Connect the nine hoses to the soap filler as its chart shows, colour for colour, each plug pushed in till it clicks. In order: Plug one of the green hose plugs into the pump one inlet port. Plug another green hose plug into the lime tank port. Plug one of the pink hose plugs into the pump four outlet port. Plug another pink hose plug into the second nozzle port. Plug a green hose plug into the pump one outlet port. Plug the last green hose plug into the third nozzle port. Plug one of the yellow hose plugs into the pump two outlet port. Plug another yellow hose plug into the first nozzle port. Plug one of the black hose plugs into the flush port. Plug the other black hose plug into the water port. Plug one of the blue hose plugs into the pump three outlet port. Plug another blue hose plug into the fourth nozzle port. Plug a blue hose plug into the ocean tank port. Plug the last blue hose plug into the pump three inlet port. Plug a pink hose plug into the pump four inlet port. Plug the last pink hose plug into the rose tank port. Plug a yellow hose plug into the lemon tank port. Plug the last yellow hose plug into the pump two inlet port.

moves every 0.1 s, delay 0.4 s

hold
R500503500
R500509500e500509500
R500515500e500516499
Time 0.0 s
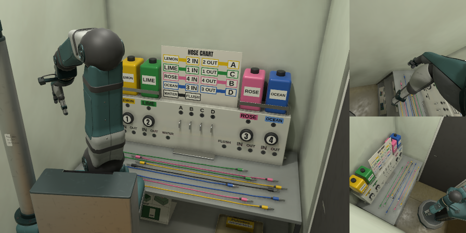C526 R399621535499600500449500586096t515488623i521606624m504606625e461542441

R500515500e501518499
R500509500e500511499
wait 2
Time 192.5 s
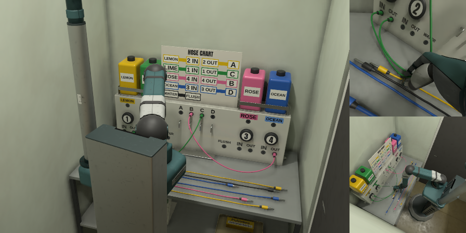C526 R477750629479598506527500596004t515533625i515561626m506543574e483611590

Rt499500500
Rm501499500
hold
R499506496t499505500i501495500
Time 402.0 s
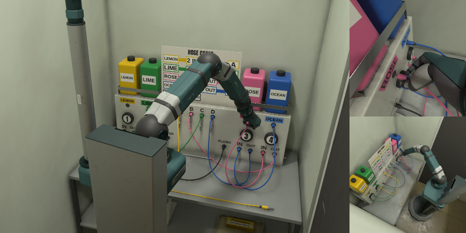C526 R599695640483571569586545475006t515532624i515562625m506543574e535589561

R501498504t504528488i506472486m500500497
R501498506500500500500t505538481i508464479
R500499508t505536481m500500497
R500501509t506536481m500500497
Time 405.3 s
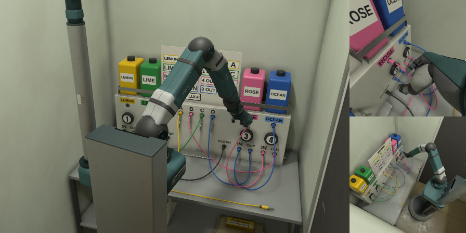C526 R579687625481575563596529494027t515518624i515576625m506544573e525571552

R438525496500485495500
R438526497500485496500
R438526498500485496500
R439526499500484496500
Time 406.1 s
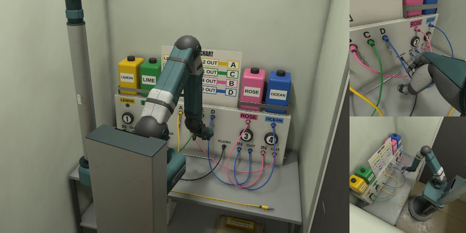C526 R530706618470580552593513534027t515518624i515576625m506543574e513576565

R438525493501484499500
R438524491502484499500
R438524489502484500500
R439523489502483500500
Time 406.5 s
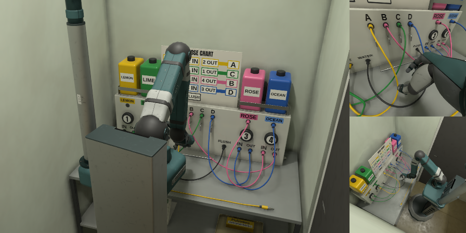C526 R506717615462581544583509555027t515518624i515576625m506543574e504586576

R441522489502483500500
R442521489502483500500
R446520489502484500500
R449519490502485500500
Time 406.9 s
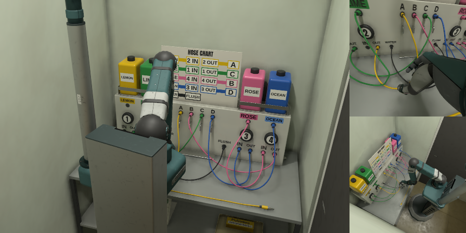C526 R481727610454581536569507572027t515518624i515576625m506543574e489598586

R454518491502487500500
R458516492502488500500
R463515492501489500500
R467514493501490500500
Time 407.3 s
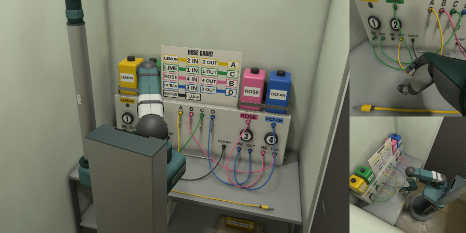C526 R460735605448581527551504586027t515518624i515576625m506543574e472609589

R472513494501491500500
R476512496501493500500
R482511497501494499500
R487509498500495499500
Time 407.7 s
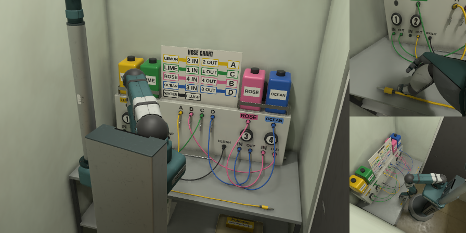C526 R445742601444580520536502593027t515518624i515576625m506543574e459616587

R492506499
R497502499500499500500
hold
hold
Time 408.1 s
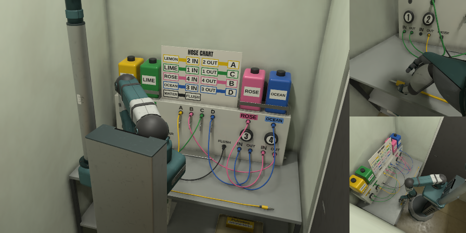C526 R437746600443581516528500596027t515518624i515576625m506543574e452621586

R500507500t501505500i500496500
R500514499
R500516498i500496500
R500512498t500504500i500496500
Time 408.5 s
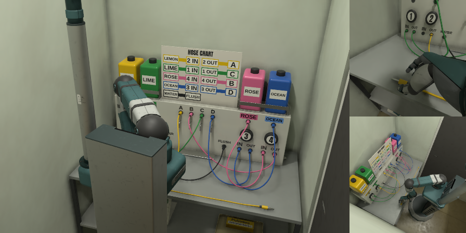C526 R436747600443581516527500596027t515518624i515576625m506543574e452622586

R501508499i500496500
R501505500t500503500i500496500
Rt500503500i500496500
R500502499500500500500t499504500i499495500
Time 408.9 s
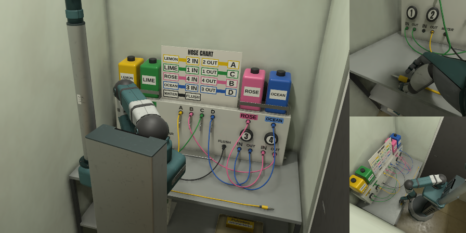C526 R436753599443581515527501596020t515523624i515571625m506543574e451627586

Rt499504500
Rt499504500i500494500
Rt499504500i500493500
R500503499t499504500i500493499
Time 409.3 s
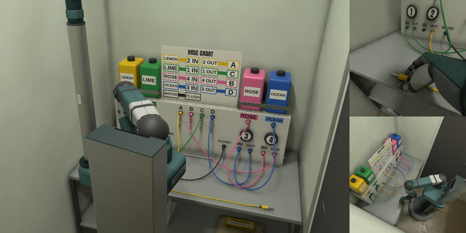C526 R436753599443581516527500596016t516525624i516568626m506543574e451628586

Rt499504500i500492499
Rt500504500i501492499
Rt499504500
Rt499504499i500496499
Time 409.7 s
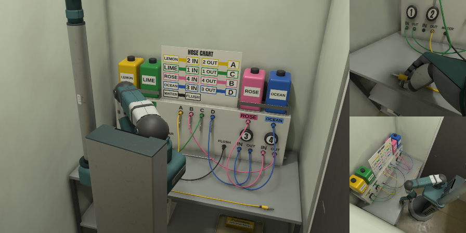C526 R436753599443580516527500596009t516530624i515564626m506543574e451628586

Rt500513496i502487495m500500498
Rt501522491i504478490m500500497
Rt502525490i505476489m500500497
Rt501525490i503476489m500500497
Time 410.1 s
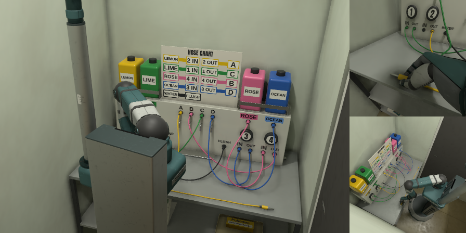C526 R436753599443580516527500596005t516532625i516559626m506543574e451628586

Ri503476489m500500497
R501501500m500500497
Rm500500497
hold
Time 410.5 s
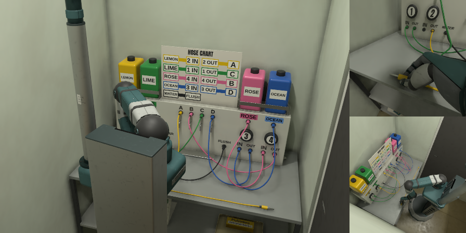C526 R436753599443581516527500596002t517533624i516557625m506544571e451628586

R501499501500501501500m500500497
R501492504498504503500
R501483509495507506500t502521492i503480491m500500497
R500475516494511509500t502513496i502487495m500500497
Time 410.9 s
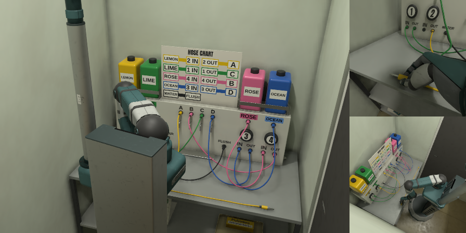C526 R436753599443581516527500596002t517533624i517558625m506544567e451628586

R499471522493513510500t502511497i501489497m500501498
R499470526492514511500
R499469528492514511500i501489496m500501499
R499470529492514511500
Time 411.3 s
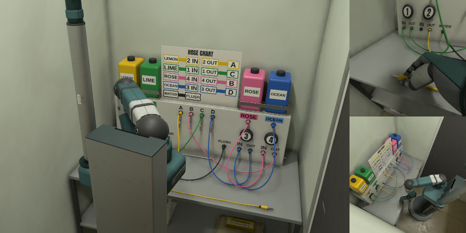C526 R436747603438577517536508593003t515533624i517558625m506544564e452621586

R499470530492515511500t502513496i502487495
R499470532491515511500t502512496i502489496
R499470532492515510500t502513496i502488496
R500472532492515510500t502516495i502485495
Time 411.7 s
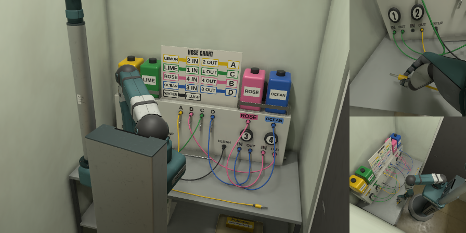C526 R435735614431569522551525583004t516533624i516558625m506545562e456606584

R500473532492515510500t503518494i503483493
R499475534492515510500t503515495i503485494
R499476534492515510500t503518494i503483493
R499478534492515509500t502515495i501486494
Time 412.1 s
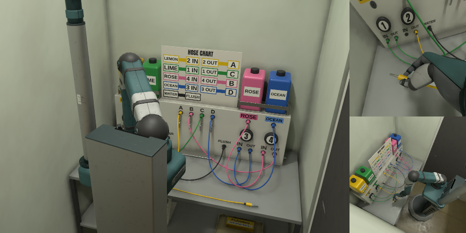C526 R433723627426561529562543566004t516533624i516558625m506545562e459593579

R500479534492516509500t502518494i502483493
R500479535493516510500t503520492i504481492
R500480534493516509500t503523491i504478491
R500480534493516509500t504525490i504476489
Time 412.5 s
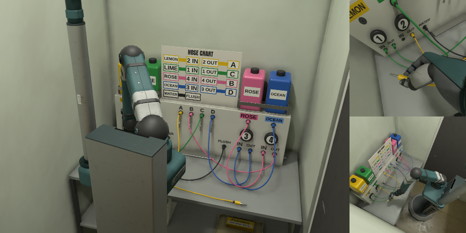C526 R432713641426555539567558546003t516533624i516558625m506545562e461586576

R500480535493517509500i502475488
R500482535494517509500
R500484535495516509500i505476489
R500487534495515508500
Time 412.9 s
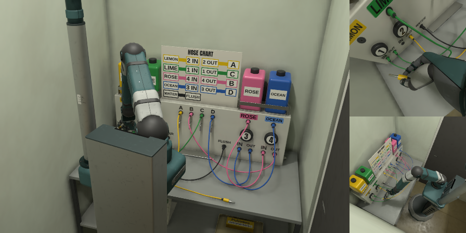C526 R432704656429550550566571524002t515534624i517558626m506545562e463584575

R501490531496514508500
R502493527496513507500
R503495522497511506500
R503497518497509504500t503517494i503483493
